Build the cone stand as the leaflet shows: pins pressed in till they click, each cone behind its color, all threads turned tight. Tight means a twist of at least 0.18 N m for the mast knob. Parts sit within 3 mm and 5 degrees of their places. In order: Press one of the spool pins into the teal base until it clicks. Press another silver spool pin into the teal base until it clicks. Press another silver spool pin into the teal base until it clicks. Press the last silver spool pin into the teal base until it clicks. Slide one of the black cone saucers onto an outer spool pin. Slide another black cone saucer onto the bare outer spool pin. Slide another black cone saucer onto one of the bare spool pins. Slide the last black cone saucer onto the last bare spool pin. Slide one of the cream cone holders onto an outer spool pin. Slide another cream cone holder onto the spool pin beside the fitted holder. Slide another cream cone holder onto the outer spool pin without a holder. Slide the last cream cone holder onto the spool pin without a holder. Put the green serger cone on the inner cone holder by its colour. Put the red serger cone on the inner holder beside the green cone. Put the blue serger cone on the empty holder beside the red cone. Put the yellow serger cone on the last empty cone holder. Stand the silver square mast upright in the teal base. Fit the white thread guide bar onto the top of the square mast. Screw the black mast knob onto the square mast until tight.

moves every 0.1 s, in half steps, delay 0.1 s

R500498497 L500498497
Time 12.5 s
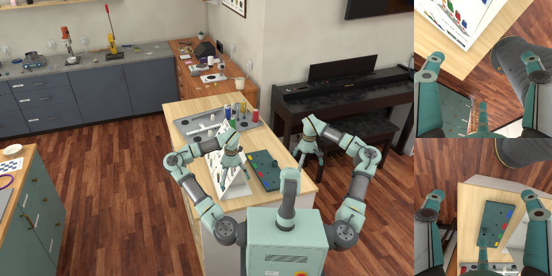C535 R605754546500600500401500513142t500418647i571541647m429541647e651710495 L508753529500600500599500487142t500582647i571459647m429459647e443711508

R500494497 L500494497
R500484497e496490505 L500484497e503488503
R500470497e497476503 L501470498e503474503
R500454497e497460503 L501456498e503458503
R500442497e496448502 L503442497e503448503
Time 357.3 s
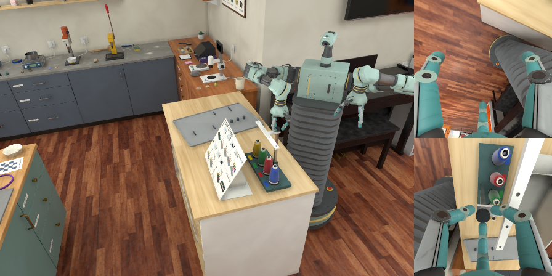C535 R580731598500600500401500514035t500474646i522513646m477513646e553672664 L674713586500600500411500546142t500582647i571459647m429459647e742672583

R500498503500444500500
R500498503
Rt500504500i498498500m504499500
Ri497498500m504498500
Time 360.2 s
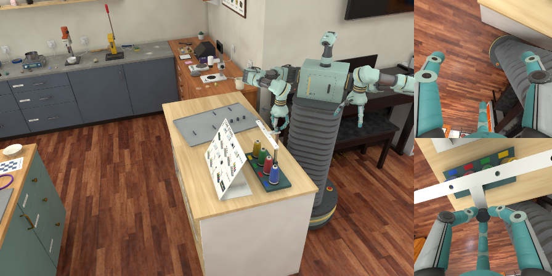C535 R580732598500600500564500577021t500482646i517509646m484510646e551679663 L674713586500600500411500546142t500582647i571459647m429459647e742672583

R500498503500640500500
R500498503500640500500
R500496503498640499500
R499496504498634499500t500512495i484495493m512488493e500530487
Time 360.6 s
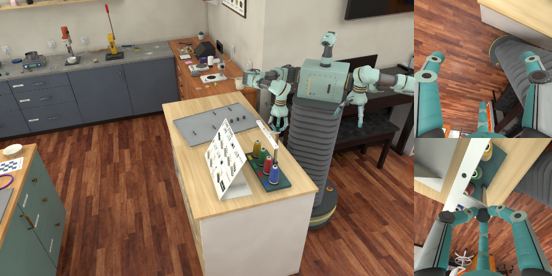C535 R580732598500600500599500511022t500482646i518508646m485511646e551682662 L674713586500600500411500546142t500582647i571459647m429459647e742672583

R499496504499598502500t500514494i481494491m513486492
Rt500515493i478495490m513483490
R500498503500524500500i477495489m514481489
Rm513480489
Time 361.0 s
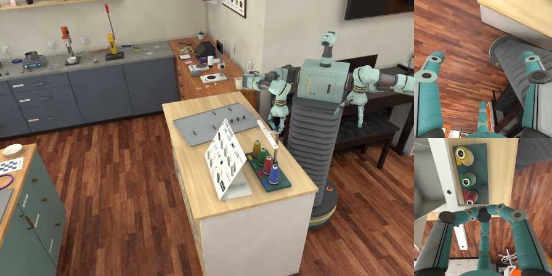C535 R580732598499600500593500462021t500483646i519506646m487513646e550686661 L674713586500600500411500546142t500582647i571459647m429459647e742672583

Ri476496489
hold
R499496504500508500500i476497489m512479489
R499496504500536500500
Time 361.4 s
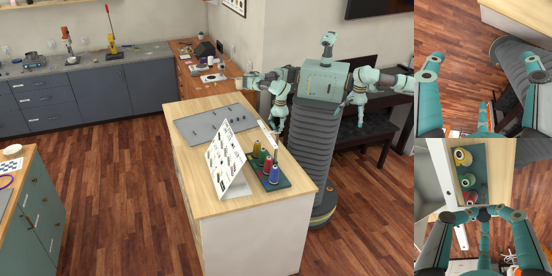C535 R580732598500600500592500460021t500483646i518506646m487513646e551686661 L674713586500600500411500546142t500582647i571459647m429459647e742672583

R499498504500568500500i475498489m512478489
R499498502499594502500
R499498502499602502500
R497498503500578500500i475499488m511477488
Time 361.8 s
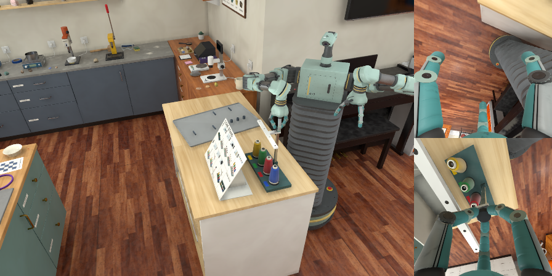C535 R580732598499600500568500426021t500483646i518506646m486513646e551688660 L674713586500600500411500546142t500582647i571459647m429459647e742672583

hold
Rt501515492i473501488m510476488
hold
Rt501514493i472503488m512481489
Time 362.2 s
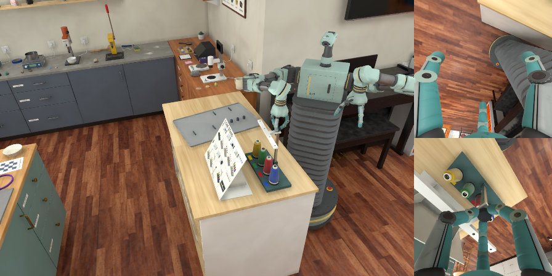C535 R580732599500600500553500415020t500485645i519506646m483505645e550689660 L674713586500600500411500546142t500582647i571459647m429459647e742672583

Rt501508496i474498487m519496492
R501496496t501506497i478493487m510510500
Ri485493491m506505500
Rt500501500i495497498m503502500
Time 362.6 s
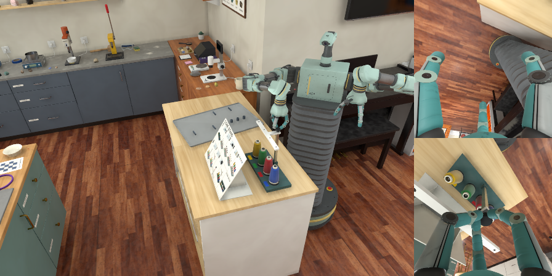C535 R580732600500600501551501414011t500491642i512511645m488491639e550689660 L674713587500600500411500546142t500582647i571459647m429459647e742672583

Rt500499500i501501500m499500500
R499498494497500500500t500498500i502502500m498501500
R500498497t500497499i502503499m497503500
Rt500497499i502503499m497504500
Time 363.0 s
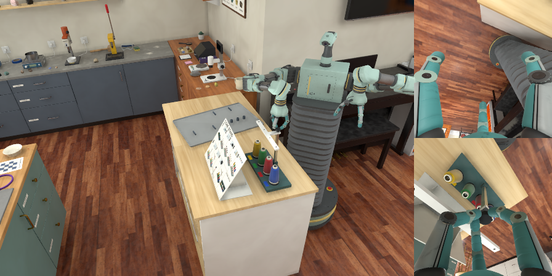C535 R580731599500600500551500414018t500486643i516511645m486490639e550689660 L674713586500600500411500546142t500582647i571459647m429459647e742672583

Rt500491502i506504501m491512505
Rt500488503i507503501m490520508
Rt500490503i506501501m489520508
Rt500496502i501499501m496513504
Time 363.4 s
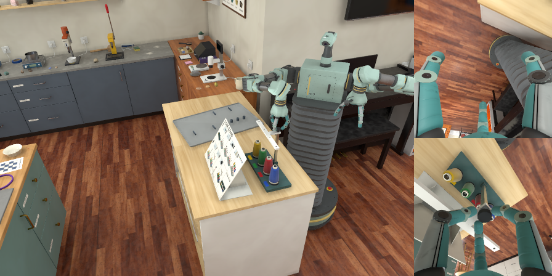C535 R580732598500600500551500414032t500476645i522515646m478505645e550689660 L674713586500600500411500546142t500582647i571459647m429459647e742672583

R502498504500492500500m501505501
R500498503500456500500i499499500m503501500
R500498503500414500500
R500496503500380500500
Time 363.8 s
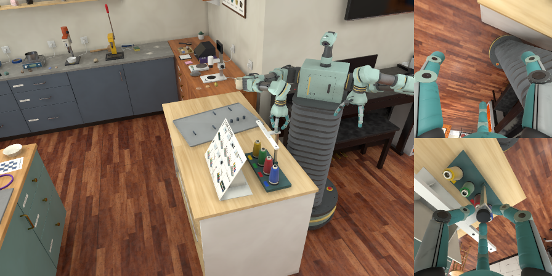C535 R580732598500600500561500421036t500474647i522513647m477513647e550689660 L674713586500600500411500546142t500582647i571459647m429459647e742672583

R500496503500364500500
R500496503500358500500
R500498503500356500500
R500498503499356502500
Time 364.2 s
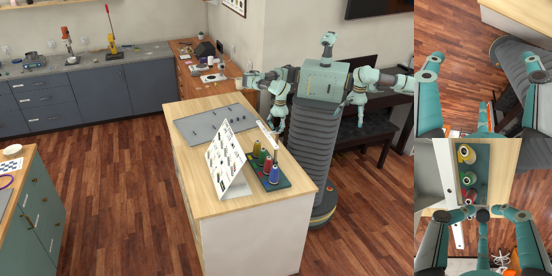C535 R580731598500600500598500482036t500474647i522513646m478513647e551685662 L674713586500600500411500546142t500582647i571459647m429459647e742672583

R500498503499356502500
R500498503500356500500
R500498503502356501500
R500496503500356500500
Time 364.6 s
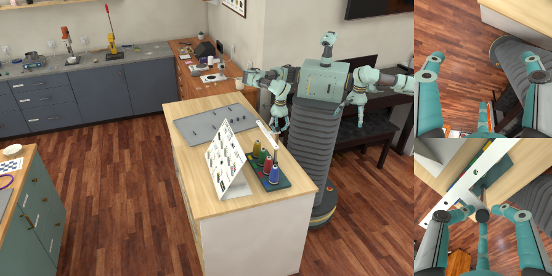C535 R580732598500600500582500557036t500474647i522513646m478513647e551681663 L674713586500600500411500546142t500582647i571459647m429459647e742672583

R502496504500362500500
R500496503500400500500
R500498503500442500500
hold
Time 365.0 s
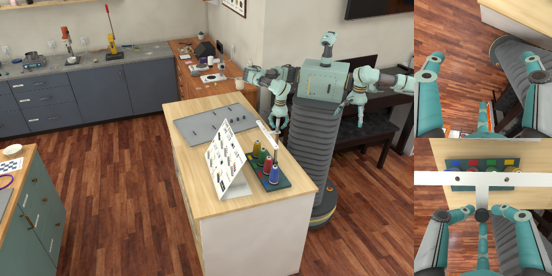C535 R580731598500600500527500596036t500474647i522513646m478513647e552677663 L674713586500600500411500546142t500582647i571459647m429459647e742672583

Rt500505500i497498500m504497500
Rt500506500i496497500m505497500
Rt500506500m505497500
Rt500506500i496498500m505497500
